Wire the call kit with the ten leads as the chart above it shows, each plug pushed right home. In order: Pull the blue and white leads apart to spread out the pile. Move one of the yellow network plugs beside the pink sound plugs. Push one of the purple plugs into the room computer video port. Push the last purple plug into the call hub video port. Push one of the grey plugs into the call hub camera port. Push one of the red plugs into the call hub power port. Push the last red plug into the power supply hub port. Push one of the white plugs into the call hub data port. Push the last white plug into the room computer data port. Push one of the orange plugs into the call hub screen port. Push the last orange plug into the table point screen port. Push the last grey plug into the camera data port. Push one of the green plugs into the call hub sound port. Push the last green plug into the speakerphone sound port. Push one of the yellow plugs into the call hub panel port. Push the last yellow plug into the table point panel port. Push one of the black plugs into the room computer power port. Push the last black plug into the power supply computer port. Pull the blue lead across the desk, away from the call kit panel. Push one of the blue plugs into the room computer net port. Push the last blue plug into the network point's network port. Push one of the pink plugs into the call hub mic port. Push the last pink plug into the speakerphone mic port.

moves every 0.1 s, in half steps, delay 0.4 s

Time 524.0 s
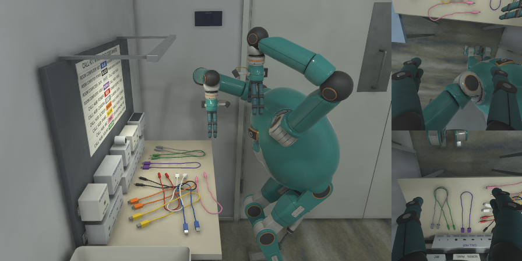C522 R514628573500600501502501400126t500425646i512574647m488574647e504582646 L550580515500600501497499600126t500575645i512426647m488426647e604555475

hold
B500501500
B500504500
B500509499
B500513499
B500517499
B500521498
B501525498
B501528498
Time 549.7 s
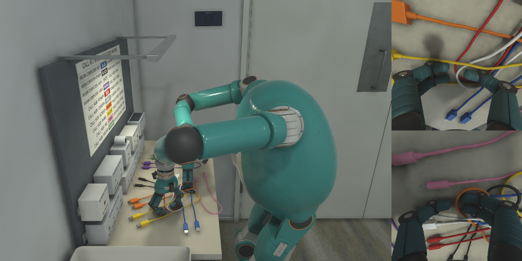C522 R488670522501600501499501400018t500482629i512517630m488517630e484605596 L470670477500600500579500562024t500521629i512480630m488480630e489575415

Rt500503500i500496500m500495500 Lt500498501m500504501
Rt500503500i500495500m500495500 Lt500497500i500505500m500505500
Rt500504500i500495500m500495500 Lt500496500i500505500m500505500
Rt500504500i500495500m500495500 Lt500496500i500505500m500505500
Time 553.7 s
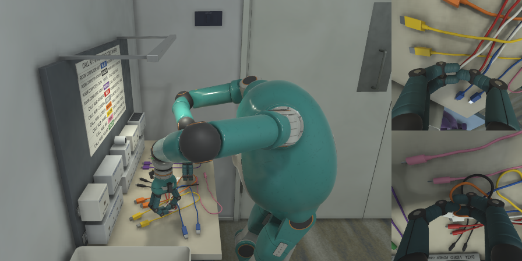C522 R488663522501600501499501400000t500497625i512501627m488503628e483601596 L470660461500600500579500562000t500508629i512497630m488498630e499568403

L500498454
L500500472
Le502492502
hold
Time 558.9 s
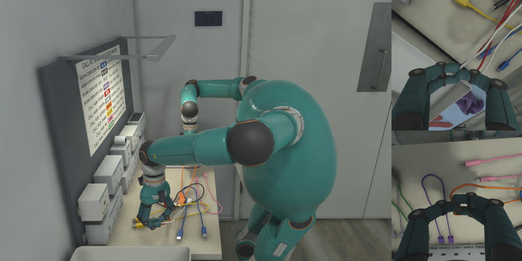C522 R491654548501600501499501400000t500497625i512501627m488503627e493593621 L468644429500600500579500561000t500508629i512497630m488498630e524561387

R496504544e532480538
R496502544
R496502544
R494502544
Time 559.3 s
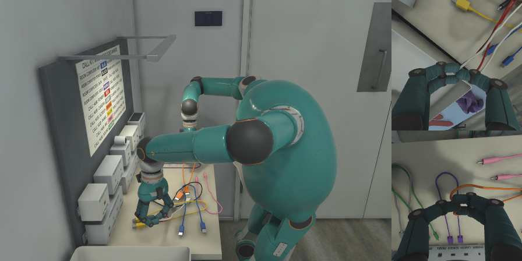C522 R490655558501600501499501400000t500497625i512501627m488503627e500591630 L467643429500600500579500561000t500508629i512497630m488498630e524560387

R494502542
R494502536
R498500522
R500500508
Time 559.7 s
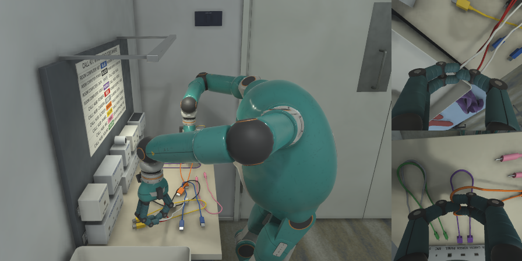C522 R490655567501600501499501400000t500497625i512501627m488503627e507587637 L467643429500600500579500561000t500508629i512497630m488498630e524560387

R500500502
hold
hold
hold
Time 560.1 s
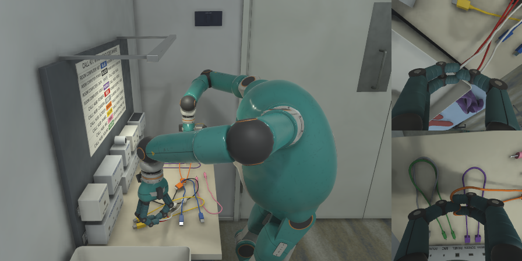C522 R489656573501600501499501400000t500497625i512501627m488503627e513584642 L467643429500600500579500561000t500508629i512497630m488498630e524560387

hold
hold
hold
hold
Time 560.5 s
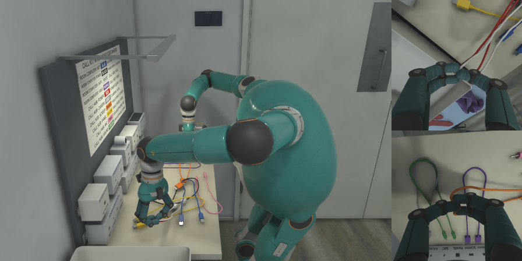C522 R489656573501600501499501400000t500497625i512501627m488503627e513584642 L467643429500600500579500561000t500508629i512497630m488498630e524560387

hold
hold
L486516502500512498500
L472530504498526498500
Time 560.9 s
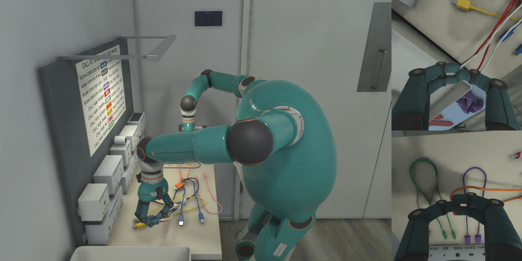C522 R489656573501600501499501400000t500497625i512501627m488503627e513584642 L467643429500600500579500561000t500508629i512497630m488498630e524560387

L466542506498534498500
L466546508498536500500e460512520
L468550508498538500500
L472550508498540500500
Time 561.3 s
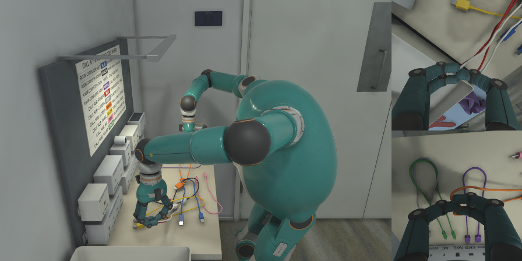C522 R489656573501600501499501400000t500497625i512501627m488503627e513584642 L465645429501600500582499557000t500508629i512497630m488498630e522561388

L476554508498538500500
L478554508498538500500
L480550508498534500500
L484542508498530500500
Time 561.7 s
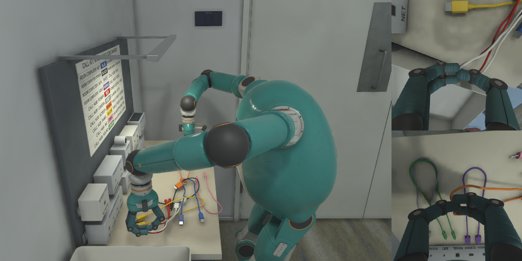C522 R489656573501600501499501400000t500497625i512501627m488503627e513584642 L458655431501600498595499532000t500507629i512497630m488498630e513564392

L492526504500518500500
hold
L500500500500500502500
hold
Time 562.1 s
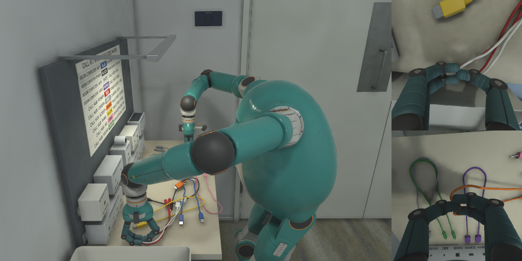C522 R489656573501600501499501400000t500497625i512501627m488503627e513584642 L453666432501600497600499506000t500507629i512497630m488498630e506571396

hold
hold
Lt500483489i500513492m500512493
Lt500500504i500495505m500494506
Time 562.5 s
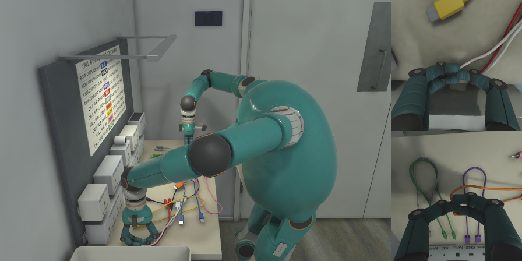C522 R489656573501600501499501400000t500497625i512501627m488503627e513584642 L453669433501600497600499500000t500507629i512497630m488498630e504573397

Lt500524514i500474512m500473512
Lt500536513i500464512m500464512
Lt500539509i500462509m500464508
Lt500534504i500465505m500468504
Lt500526501i500472502m500476502
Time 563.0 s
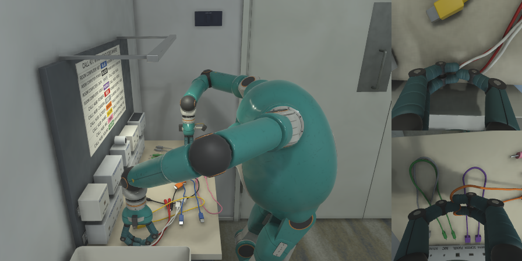C522 R489656573501600501499501400000t500497625i512501627m488503627e513584642 L453669433500600497600500500000t500508632i512494634m488495633e505573397

Lt500517499i500478500m500484500
Lt500508498i500484500m500493500
Lt500500499i500490501m500499500
Lt500496500i500495502m500503501
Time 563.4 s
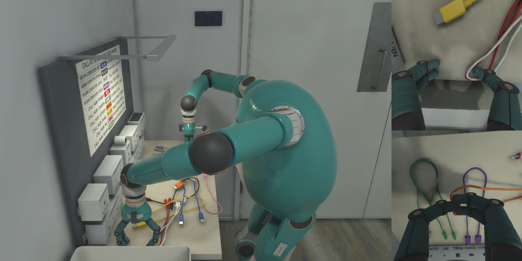C522 R489656574501600501499501400000t500497625i512501627m488503627e513584642 L452666433500600497600500500070t500542642i512458644m488453645e505572397

Lt500491502i500499503m500502502
Lt500479502i500513503m500513502
Lt500470499i500522501m500521501
Lt500465495i500530499m500528499
